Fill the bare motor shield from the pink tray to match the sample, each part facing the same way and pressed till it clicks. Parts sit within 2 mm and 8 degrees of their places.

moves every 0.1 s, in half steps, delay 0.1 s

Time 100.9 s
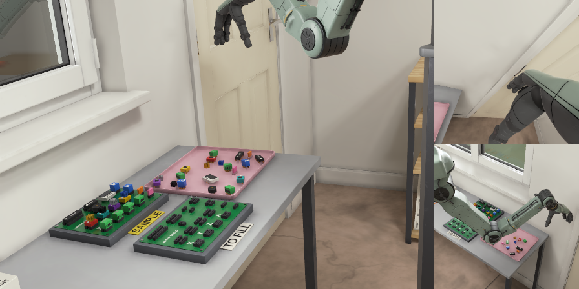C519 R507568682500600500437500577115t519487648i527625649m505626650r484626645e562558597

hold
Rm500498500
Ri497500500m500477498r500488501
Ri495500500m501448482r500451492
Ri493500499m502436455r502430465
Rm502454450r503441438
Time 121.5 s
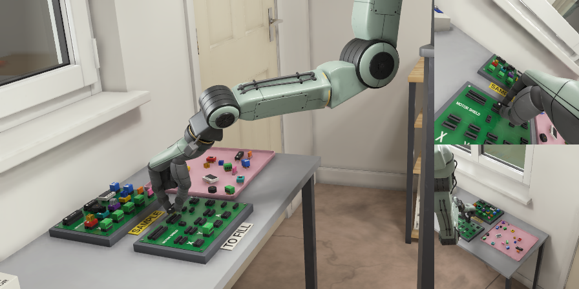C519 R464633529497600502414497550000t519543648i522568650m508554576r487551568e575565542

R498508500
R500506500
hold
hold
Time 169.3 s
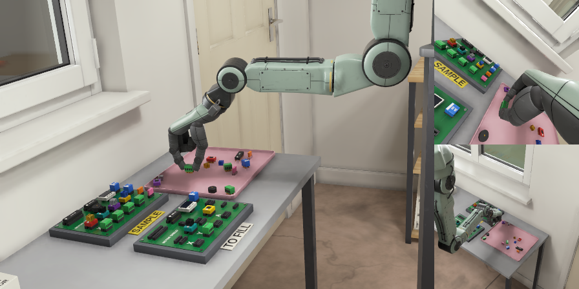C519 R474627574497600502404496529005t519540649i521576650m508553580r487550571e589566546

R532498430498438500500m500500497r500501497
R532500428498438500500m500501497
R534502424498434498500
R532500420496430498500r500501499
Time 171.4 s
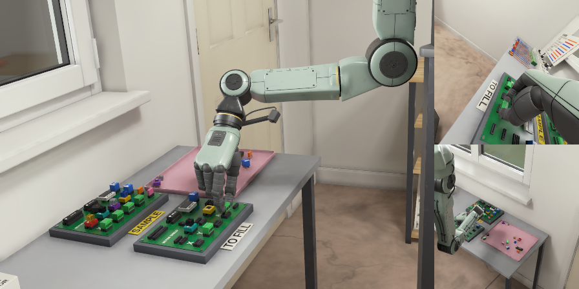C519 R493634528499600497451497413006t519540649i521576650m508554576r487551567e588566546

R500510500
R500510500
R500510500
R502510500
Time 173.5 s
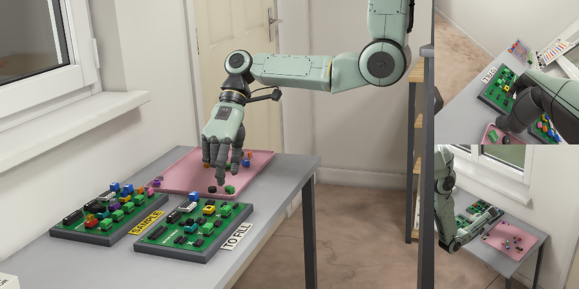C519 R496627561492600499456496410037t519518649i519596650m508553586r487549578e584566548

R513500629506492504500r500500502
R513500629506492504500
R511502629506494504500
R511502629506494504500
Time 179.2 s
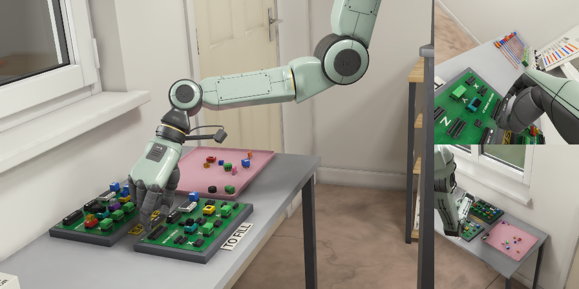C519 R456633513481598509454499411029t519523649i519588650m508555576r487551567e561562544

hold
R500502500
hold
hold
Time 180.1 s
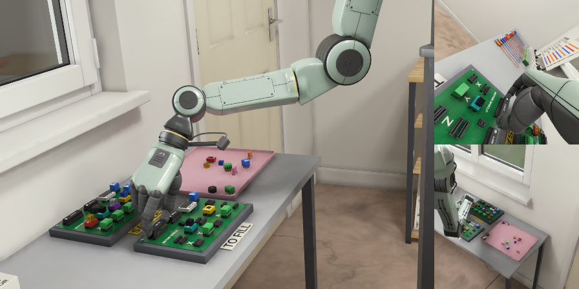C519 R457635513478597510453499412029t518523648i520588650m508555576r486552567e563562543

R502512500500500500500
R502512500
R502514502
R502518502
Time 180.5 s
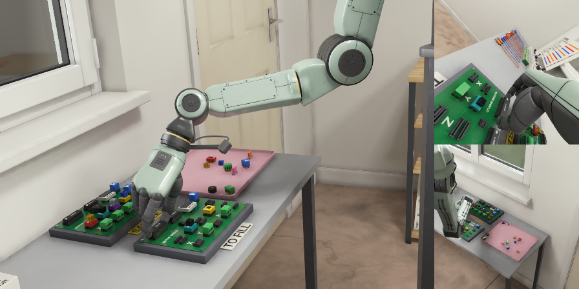C519 R456636513477597511452498412029t517523648i520588650m508555576r486552567e563562543

R504520500
R504520500t504518498
R504520502
hold
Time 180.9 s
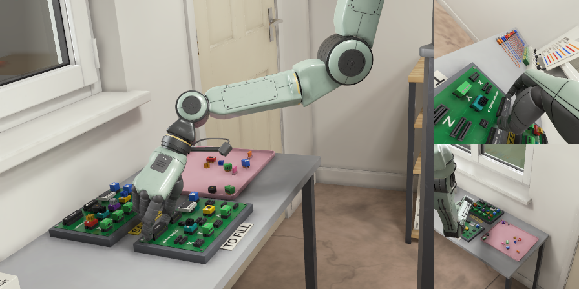C519 R456637513477597511452498412029t517523648i519588650m508555576r486552567e563562543

hold
R502512502t502509499i501491499
R502506500t500500499i500499500
R500504500t500499500i500501500
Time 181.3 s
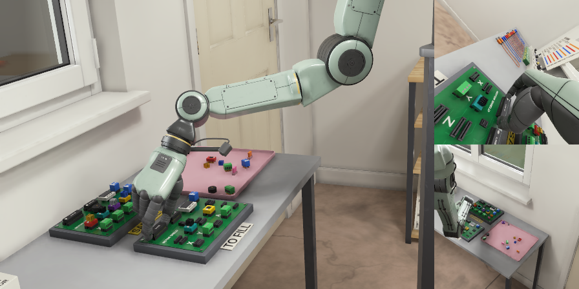C519 R457637513477597511453499412030t517522648i519588650m508555576r486552567e563562543

R500502502
R502500502t500500501i500501500
R502496500t500499500i500501500
R500490500t500497500i500503500
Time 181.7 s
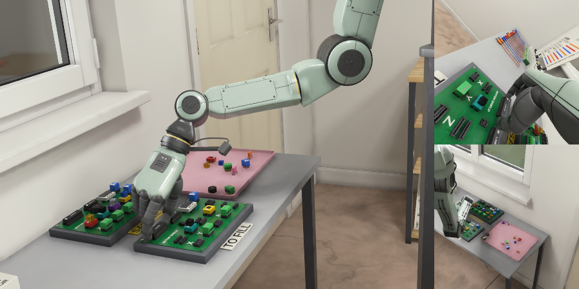C519 R457637513478597511453499412033t517521649i519590650m508555576r486552567e563562543

R500482504
R505472522t500499500m500500501r500499501
R512466545500500502500t503503500i500498500m500498514r501497513
R518474577500498504500t503506500i500494500
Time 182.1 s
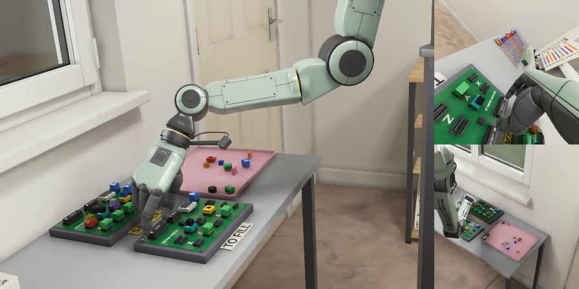C519 R457632516477597511453499412036t517519648i519593650m508554577r486551568e566563545

R523484605502498504500t502509500i500491500m500499510
R526494619502498502500t501511500i501490500
R528500622502498502500t500510500i500494500
R528502622502498504500t500502500i500496500
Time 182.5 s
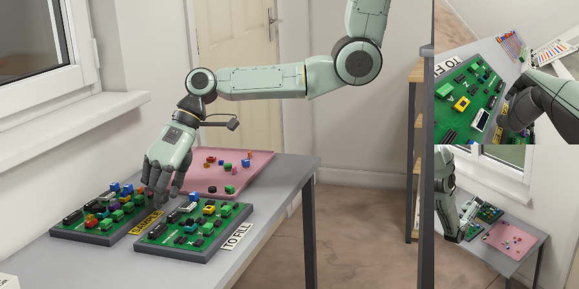C519 R462629539474596510454497411019t520529648i520583650m508552589r487549580e572564549

R528502622502498504500t500502500i501496500
R528502624504498504500t500499500i500499500
R526502623t501506499i501494499m500500499r500500498
R526500623502498502500t500501500i500498500m500500501r500499500
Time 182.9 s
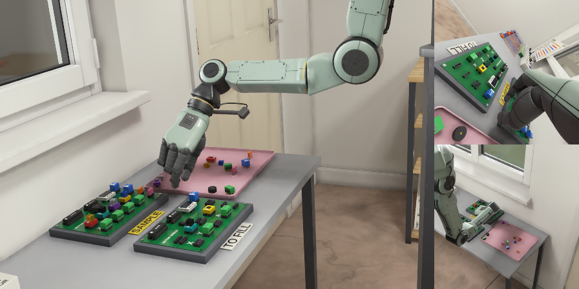C519 R469629565470595510456496410015t519532648i520580650m508552589r487549580e572564554

R526500623502498504500t500502500i500498500m499500500
R528502624504498504500t500507498i501493498m500500498r500500498
R528502622504498502500t500499500i500501500m500501500r500501500
R528500624504498502500t500504499i500496499m500500499r500500499
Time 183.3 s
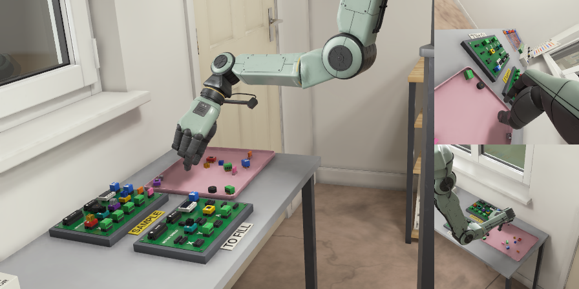C519 R475629592466593510458495409007t520537647i521574649m508552588r487548578e567562564

R528500622502498502500t500496501i499504501m500500502r500500501
R526502617502500502500t500501500i500499500m500500501
R522506609502500502500t500497501i500504501r500500501
R520514585502498502500
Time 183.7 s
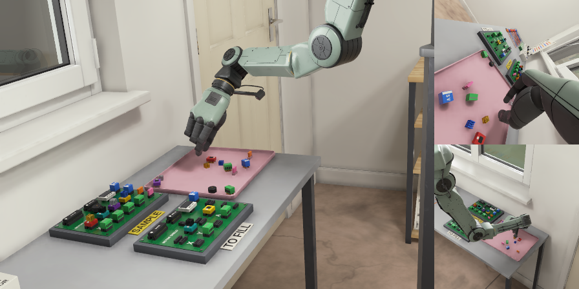C519 R480630617463592511459494409009t520536648i521576649m508552589r487549579e562556579

R513520559
R506518530i499501500
R501512510
R502508502
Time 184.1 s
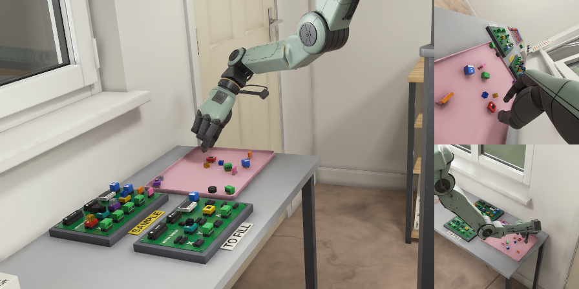C519 R483634628462592510460494408012t520534648i521578650m508553590r487548580e559552587

R500504500
hold
hold
hold
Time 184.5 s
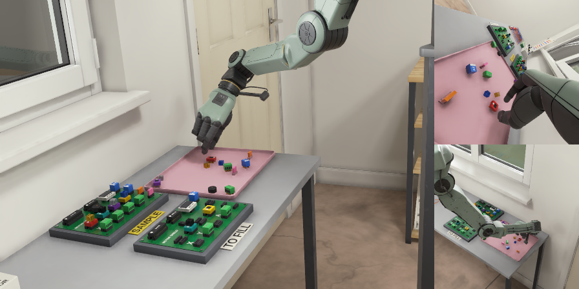C519 R483634628463592511460495409013t520534648i520578650m508553590r487548580e559552587

R506510498502502500500
R510522497
R508528496
R502526498t500501500i500499500
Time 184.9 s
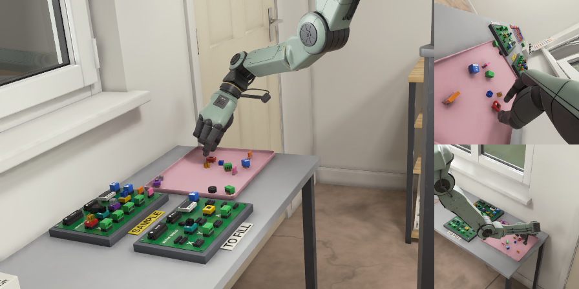C519 R484638628463592512459495409013t520534648i520578650m508553590r487548580e560553587

R500520500t500505500i501496500
R500512500
R500506500t500504500i501496500
Rt500504500i500496500
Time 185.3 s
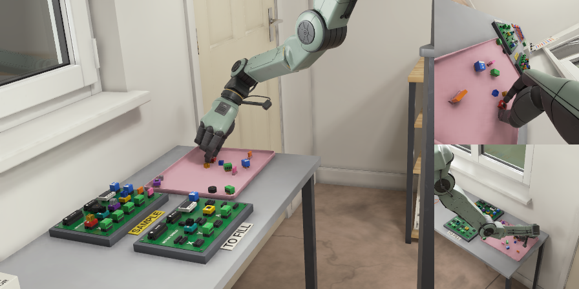C519 R484641628463592512459495409007t520538648i521575650m508553590r487548580e559552588

Rt500501500i500501500
Rt500502499i500498499m500500499
R500500500t501507498i501493498m500500497r500500497
R500492498t501512496i502487496m500500496r500500496
R500482496502502500500t501516495i502484495m500500496
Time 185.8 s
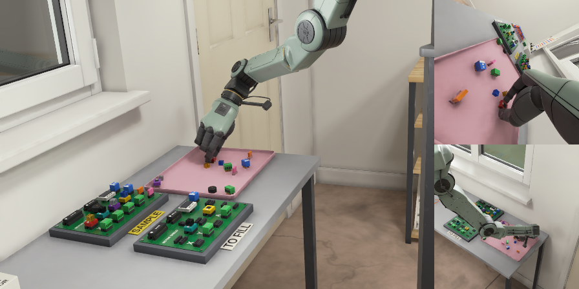C519 R484641628463592512459495409005t520539648i521573650m508553588r487549578e559552587

R499474480500508500500m500500496r500500497
R496468464500512500500i502484495m500500496r500500497
R493466450500518500500t502516495m500500496r500500497
R491468439500522500500m500500496r500500497
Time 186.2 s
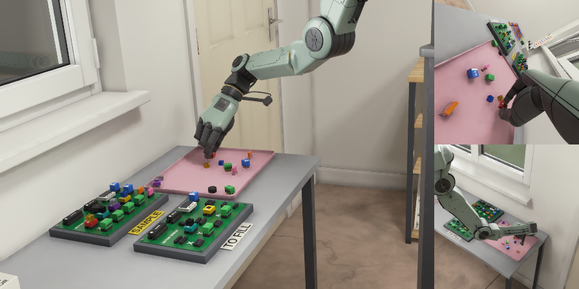C519 R484635623464592515453496412003t519540648i521572650m508553583r487549574e565558576

R491470433500524502500m500500496r500501497
R491468431500526502500
R488470417500530502500m500500497r500501497
R485472401500536502500
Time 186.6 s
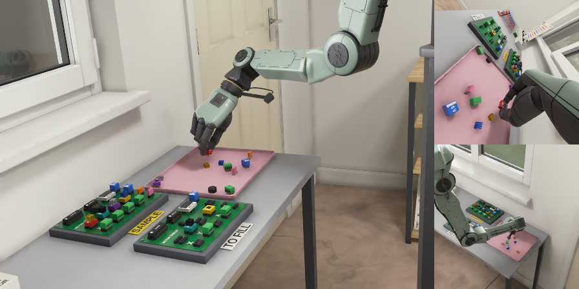C519 R482628608468592522437497423003t519540648i521572650m508553578r487549570e576564558

R487476395498538502500
R489488403498536502500m500501499r500502499
R489498409500532502500
R488500417500530502500
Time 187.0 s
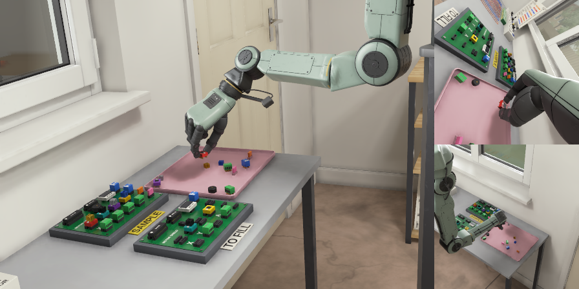C519 R479624587475592530418497443004t519540648i521572650m508554576r487551568e590566545

R490500427500526502500
R491500433500524502500
R491500435500522502500
R491502435498522502500
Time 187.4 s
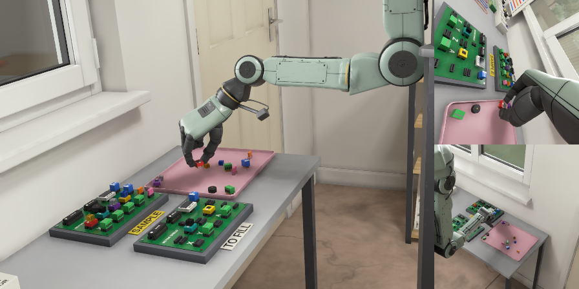C519 R477624572482592535408497461004t519540648i521572650m508554576r487552568e597565544

R489500437498522502500
R491500437500522502500
R491500439500522502500
R491500437498522500500
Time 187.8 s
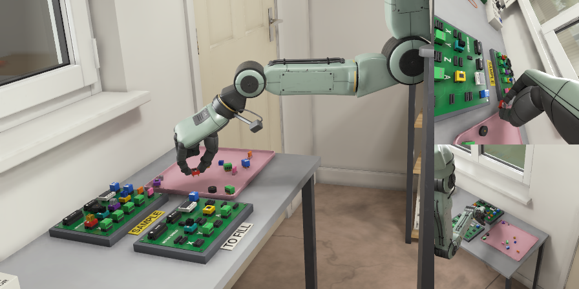C519 R476624558487592538403496477004t519540648i521572650m508554576r487552568e597565546

R489500431498526500500
R490500427498528500500
R490500425498528500500
R486500415498530500500
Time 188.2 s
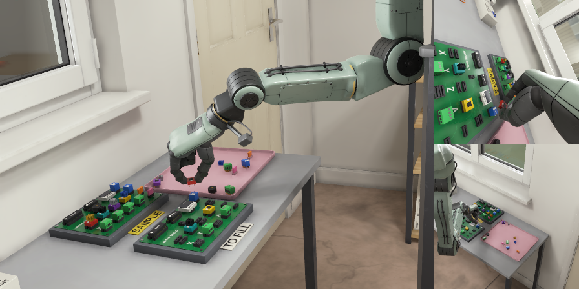C519 R474624543494592539400495497004t519540648i521572650m508554576r487552568e589566546

R485500405500536500500
R485500399500538500500
R483500393498540498500
R483504393498540498500
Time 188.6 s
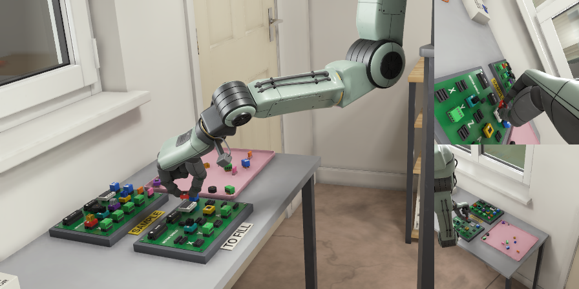C519 R471625522504592539403494524004t519540648i521572650m508554576r487552568e571564535

R487518409498534498500
R490532429498526498500
R494534460498516500500
R499530484498508500500
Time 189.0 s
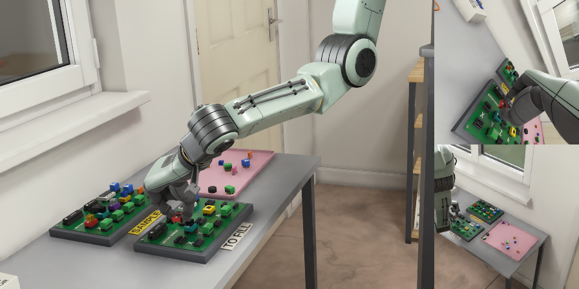C519 R469629503514592537411495546004t519540648i521572650m508554576r487552568e556557521

R500522498
R500514500
R500508500
hold
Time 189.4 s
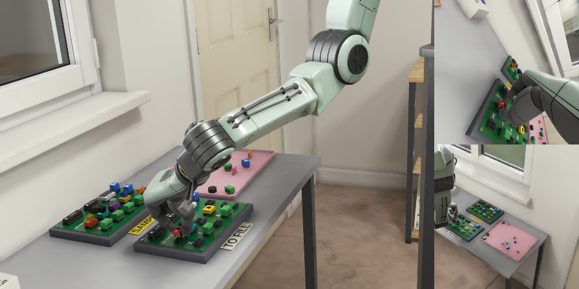C519 R469634503515592536412495548004t519540648i521572650m508554576r487552568e555557520

hold
R500500500
hold
hold
R502502500502502502500
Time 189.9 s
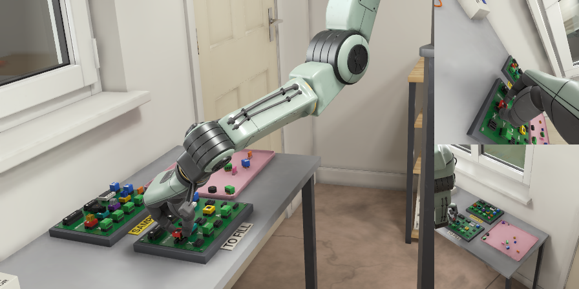C519 R469634502514592536412495548004t519540648i521572650m508554576r487552568e555557520

R504506500504502504500
R504508500504502502500
R502510500
R500510500
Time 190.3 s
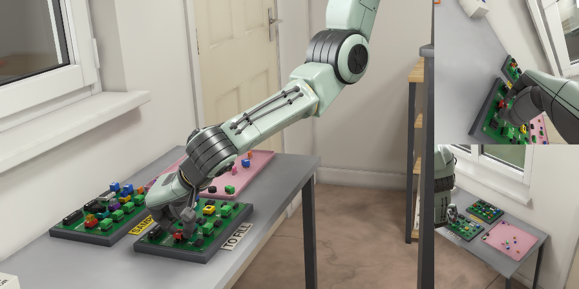C519 R469635502513592538413492549004t519540648i521572650m508554576r487552568e554556519

R500512500
R502514500
R502516500
R502518500t505515496
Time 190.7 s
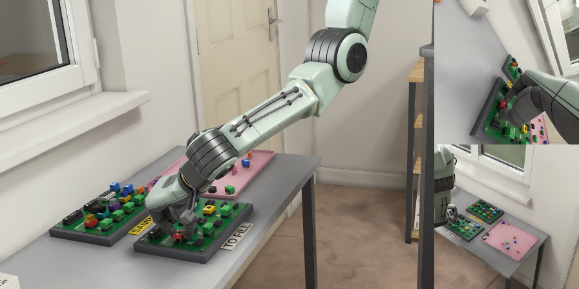C519 R469637503513592538413492549003t517541648i521573650m508554576r487552568e554556519

R502518500
R502516500
hold
Rt507515496
hold
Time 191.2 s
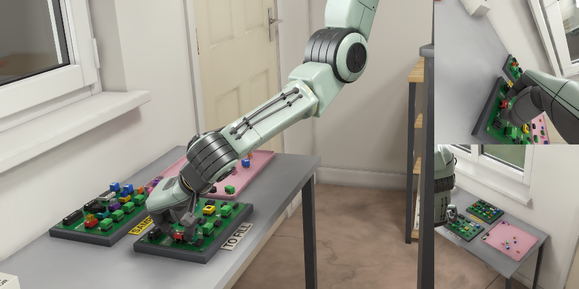C519 R469637503513592538413492549003t516541648i521573650m508554576r487552568e553555518

Rt506511497i502488496
R502510502t502504499i501496499
R502506502t500499500i500501500
R502504500
R502500500t500499500
Rt501499500i500500499
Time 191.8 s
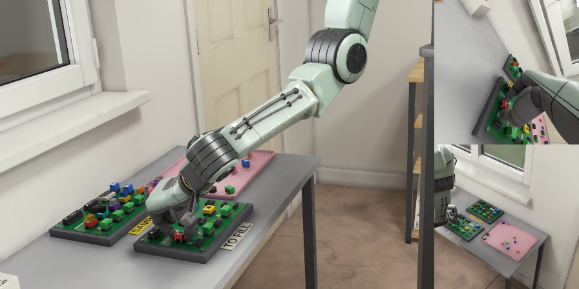C519 R469637502514592538413493549006t516540648i521575650m508554576r487552568e554556519

R500494502t501498500i500501500
R498478502
R496466500t500499500
R498470500t500499500m500500501r500499501
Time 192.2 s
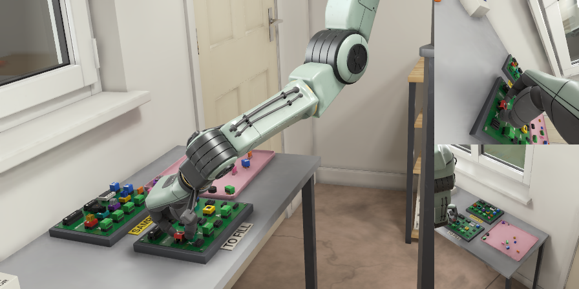C519 R469634503514592538413493549008t517538648i521576650m508554576r487552568e555557520

R498482500t503499501i500499500m500498514r500497512
R500490500t503502501i500495500
hold
Rt501504500i501495500
